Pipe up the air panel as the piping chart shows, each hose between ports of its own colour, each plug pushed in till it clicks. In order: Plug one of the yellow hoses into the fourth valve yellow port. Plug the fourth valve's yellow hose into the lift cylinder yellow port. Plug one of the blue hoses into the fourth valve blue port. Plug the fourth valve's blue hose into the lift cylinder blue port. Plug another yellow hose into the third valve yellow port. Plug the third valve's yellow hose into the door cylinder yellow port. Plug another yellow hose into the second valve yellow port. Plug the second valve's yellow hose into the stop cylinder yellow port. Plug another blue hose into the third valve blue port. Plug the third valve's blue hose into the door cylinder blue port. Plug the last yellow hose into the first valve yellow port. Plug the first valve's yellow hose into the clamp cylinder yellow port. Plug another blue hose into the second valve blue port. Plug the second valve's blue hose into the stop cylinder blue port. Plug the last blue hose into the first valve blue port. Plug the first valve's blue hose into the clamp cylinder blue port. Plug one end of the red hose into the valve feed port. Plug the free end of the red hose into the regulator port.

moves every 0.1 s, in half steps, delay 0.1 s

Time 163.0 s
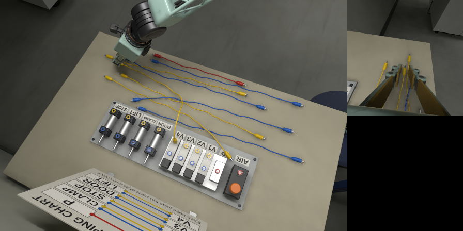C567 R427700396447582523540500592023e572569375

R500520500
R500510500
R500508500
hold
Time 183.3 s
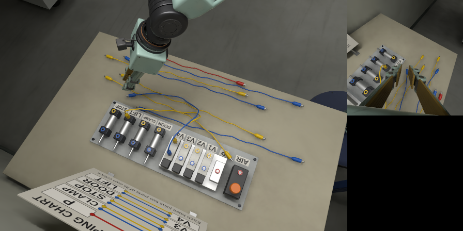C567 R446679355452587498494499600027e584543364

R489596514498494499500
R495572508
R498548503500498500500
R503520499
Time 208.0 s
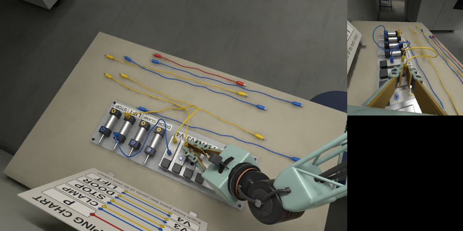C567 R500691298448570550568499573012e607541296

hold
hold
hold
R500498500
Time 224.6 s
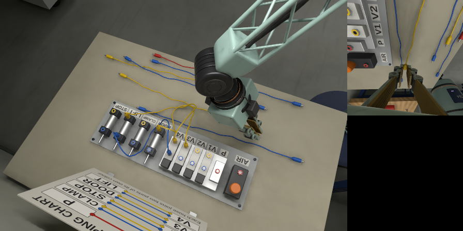C567 R552689310543590490547487588012e596530339

R457470482528496530500
R454472480527498532500
R452474479524498532500
R448474478523496534500
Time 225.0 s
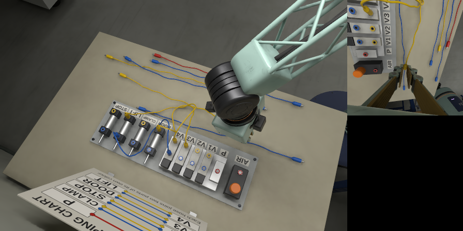C567 R544683307527596506549482586012e603524332

R445476479522496536500
R445480479521496537500
R445484479519496536500
R445484479518496538500
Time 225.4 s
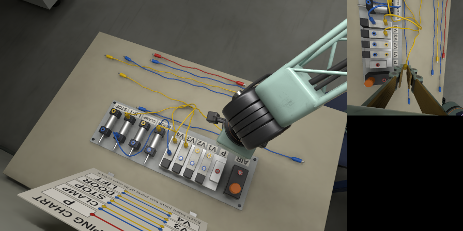C567 R532679303503598520551481584012e610519323

R445490479518494538500
R448492481516492539500
R451498483513490539500
R456500483513488539500
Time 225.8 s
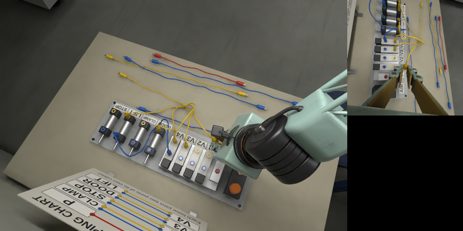C567 R521677299479593530552485584012e615518315

R462504485509488537500
R468508487508488536500
R475514491503486533500
R481520493502486530500
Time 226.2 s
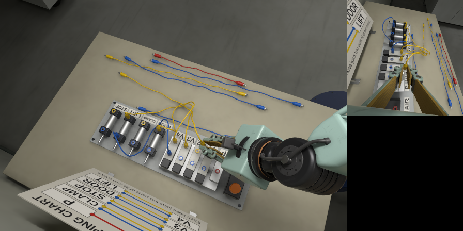C567 R513678296454583533548493587012e618518308

R489524495500488526500
R493530496500488522500
R498530499502492516500
R498528499503496509500
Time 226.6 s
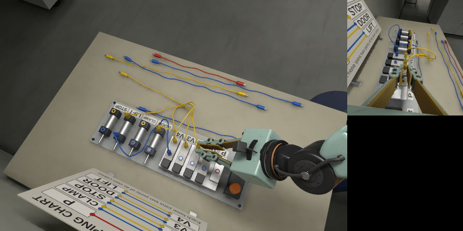C567 R511683295438574528541500591012e618521305

R501516498504498505500
hold
hold
hold
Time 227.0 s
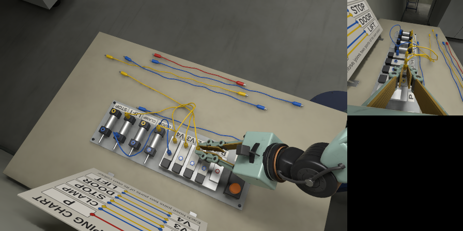C567 R511686295435571529540500592012e616524303

hold
R499506502
R496514502
R497516501
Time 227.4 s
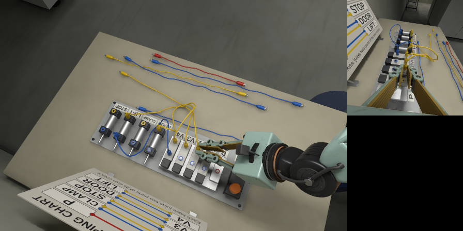C567 R511687295436571529540500592012e616524303

R500512500
R502512501
R500518500
R500522500
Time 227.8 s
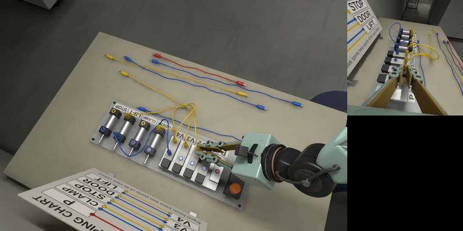C567 R511689295435571529540500592012e615527302

R500526500
R500528500
R500530500
hold
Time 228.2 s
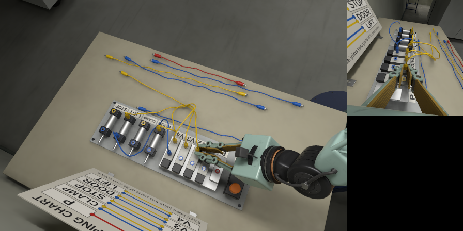C567 R511691295434569529540500591013e614529301

hold
hold
R499510502
R499502502498500496510
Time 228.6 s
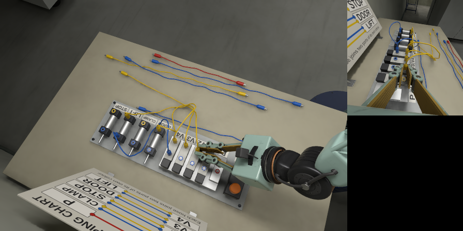C567 R511691295434569529541500591012e614529300

R499500502498500496508
hold
R500498500
hold
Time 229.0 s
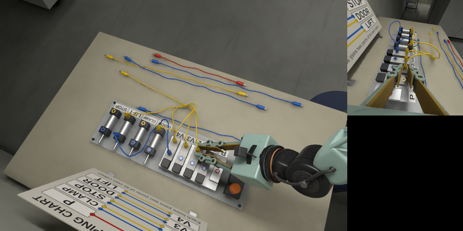C567 R511691295435571529540500591021e614528301

hold
hold
R510482495
R522458492499502497500
R521426497498502492500
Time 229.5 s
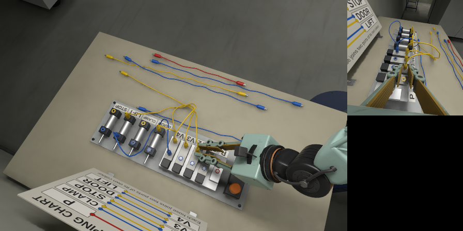C567 R512689294435571529540500591021e617525302

R508410510498502489500
R487406532498502489500
R466416549498504492500
R444434564499504494500
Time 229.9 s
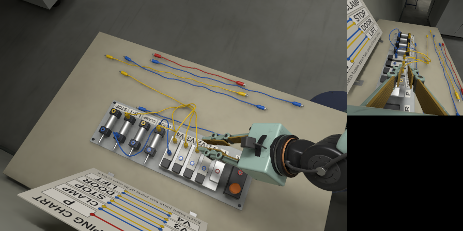C567 R512670298440575528541499591021e623511312

R436448570498504496500
R431460574
R428470578498502499500
R427480579500502500500
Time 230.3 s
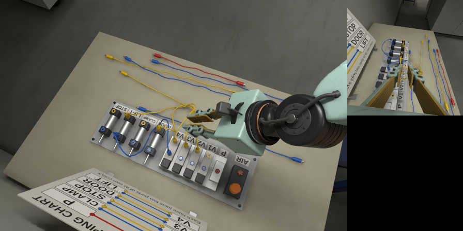C567 R500661311443577528544499590021e621509322

R426486581
R425494580501502503500
R426500581
R425506580501502503500
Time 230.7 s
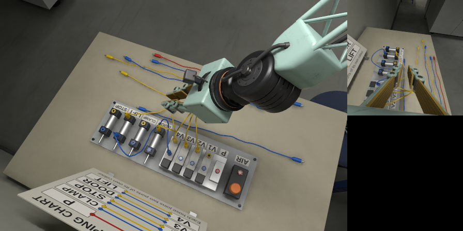C567 R482658330445578529545499589021e611513335

R426510578499502502506
R426516578
R426522578
R428528578
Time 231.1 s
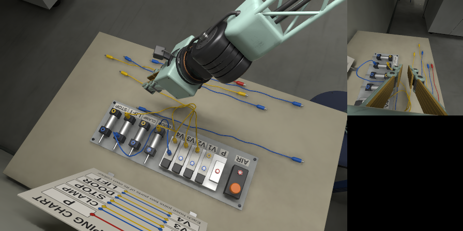C567 R469660345446579529546499589023e604519342

R428532578501502503500
R430538576
R430544571500500504500
R434552569500500504500
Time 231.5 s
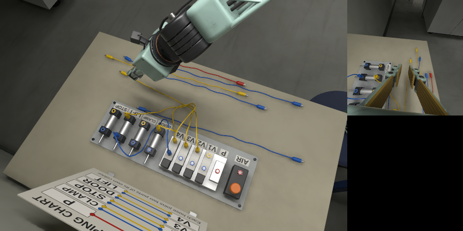C567 R452668363448580529548499588027e591534354

R438558567498500503500
R441570562499498502500
R447578556499498502500
R457586544499500502500
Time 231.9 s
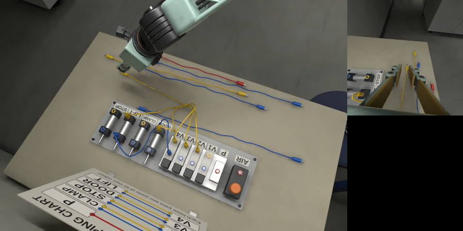C567 R440679376449581528548500588027e583546360

R470588531499500502500
R482572517499500502500
R493546507
R499520502502500501500
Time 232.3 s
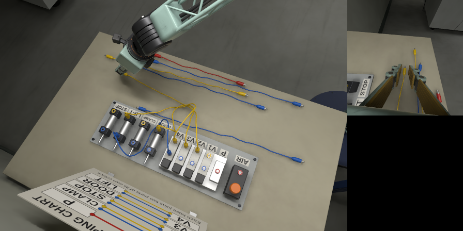C567 R433697383450582527548500588027e574564365

hold
hold
hold
R501514498499500502493
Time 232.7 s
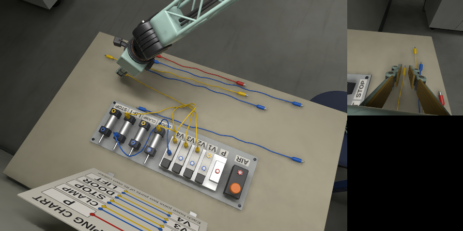C567 R433698383450582528548500588027e574564365

R501526498
R500528500
R498520499
R500510500
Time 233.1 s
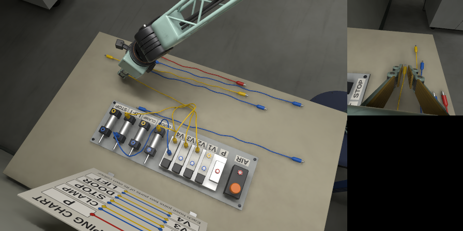C567 R433703383450582527548500588020e573567365

R500506500
hold
hold
R500500500500500500480
hold
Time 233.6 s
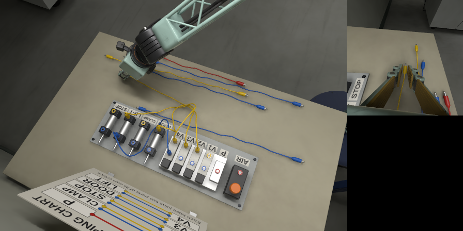C567 R433704383449582527548500588020e573568365

hold
hold
hold
hold
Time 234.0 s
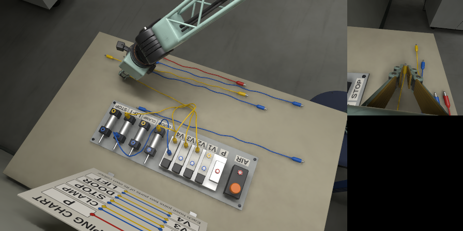C567 R433704383449582527548500588012e573568365

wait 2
R500480496496504500500
R498460492491510499500
R499446483483518496500
R499450476477524495500
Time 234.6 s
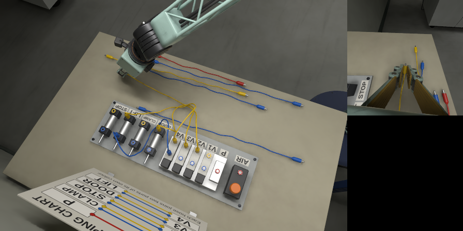C567 R433697381452584526554506584012e574564364

R498454470472526496500
R496460466470524495500
R496468466470522495500
R496470462468522494500
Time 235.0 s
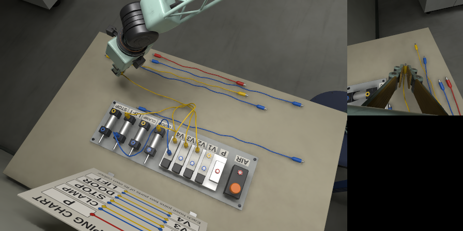C567 R432689375458589518568518571012e575563365

R496470459467520495500
R495474456466518494500
R496478455465518492500
R497478453465518492500
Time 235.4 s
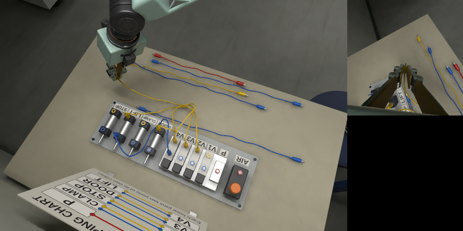C567 R432682366464593502580530552012e574565367

R495482452465516492500
R497486453464516493500
R496490455464516493500
R498488456462516492500
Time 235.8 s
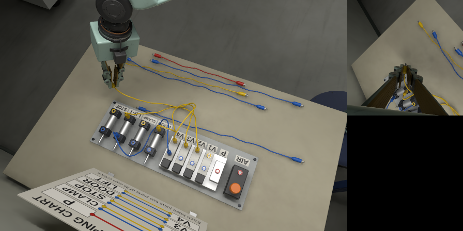C567 R431679355468594485588535533012e572570370

R496492459463516491500
R496496462463516491500
R497502465463518491500
R498502470465518492500
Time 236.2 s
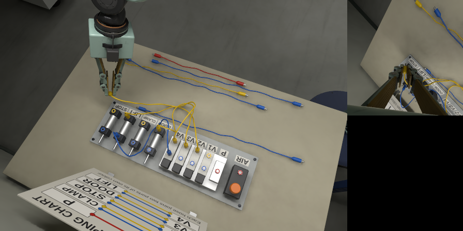C567 R430677347471590467593534512012e570576373

R498506477465518492500
R499508483465518492500
R500508486463516491500
R500512488463516491500
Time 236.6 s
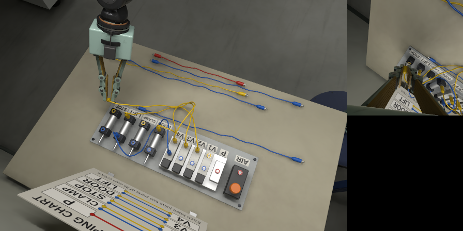C567 R430678343472582451596528492012e569581379

R500516493464516489500
R500514493464518489500
R499516494464518489500
R501520498464516489500
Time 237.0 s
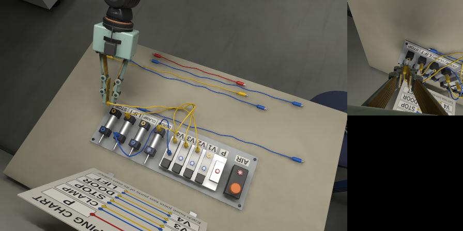C567 R430681341471571437595516474012e568587385

R502526501466516490500
R502526501468516491500
R501524503477512492500
R501522503486508496500
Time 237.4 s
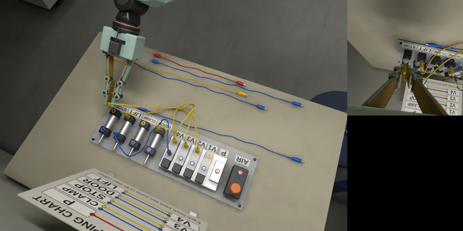C567 R430685341468560427593504462012e567592390

R500512500494504498500
hold
hold
R501500498501500498500
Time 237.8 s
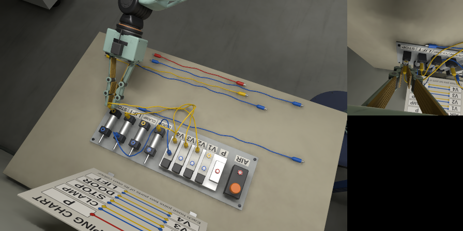C567 R430687341467557425592501460012e567594391

hold
hold
R500506500
R501510498
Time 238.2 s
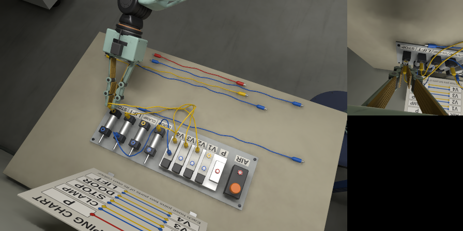C567 R430687341467558425592500460012e567594391

R501512498
R500512500
R500514500
R500518500
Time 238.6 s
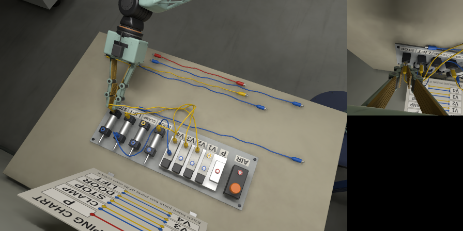C567 R430690341467558425592500460012e566596391

R500522500
R500526500
R500526500
R500530500
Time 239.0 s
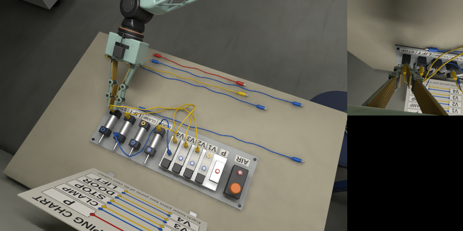C567 R430691341467556424592501460012e566598392

hold
hold
R501510498
R501502498504500498510
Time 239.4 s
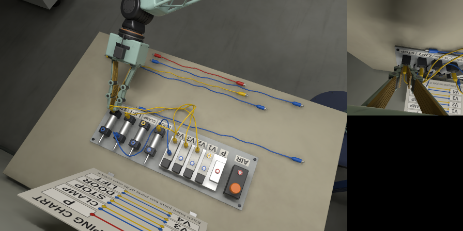C567 R430692341467556424592501460012e566600392

R501500498504500498508
hold
hold
hold
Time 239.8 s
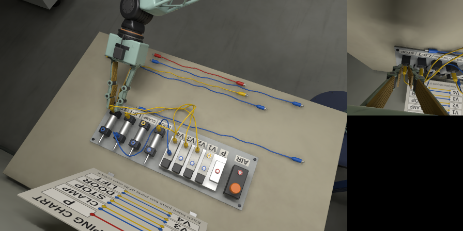C567 R430693341467557425592500460021e566598391

hold
hold
R506482513499496502500
R515464529500490504500
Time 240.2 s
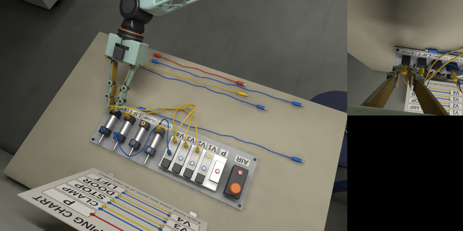C567 R431692342468557425592501461021e566598392

R524444537506480509500
R530436531511470512500
R538432522513466513500
R547432519513464513500
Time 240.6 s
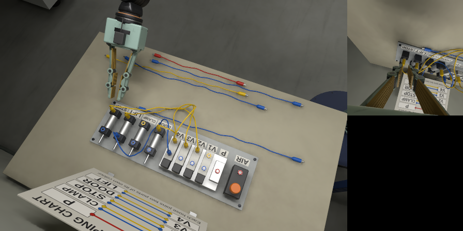C567 R435680348474559424596510475021e568593395

R563432510512464510500
R578434508513464506500
R593438503512464500500
R603446500511464498500
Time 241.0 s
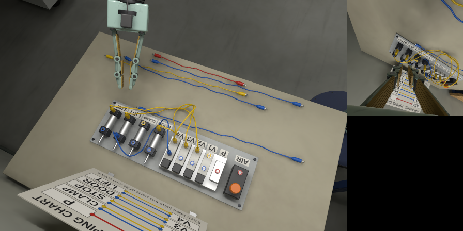C567 R450666350487564425598520500021e571579396

R609458497509466494500
R612466496507468493500
R612476496508468491500
R614482493508468491500
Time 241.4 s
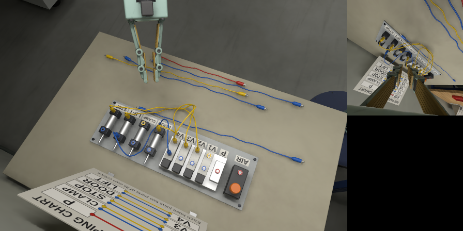C567 R472658350502568427596519520021e578558395

R617488492507470490500
R616496494507470490506
R616504494507468490500
R615508491507468490500
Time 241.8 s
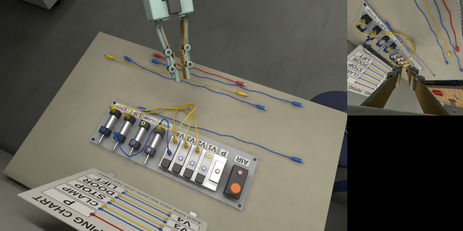C567 R496656348517571431591515538025e585543392

R614514493507468490500
R614520493505468492500
R612528492505468492500
R610532492505468492500
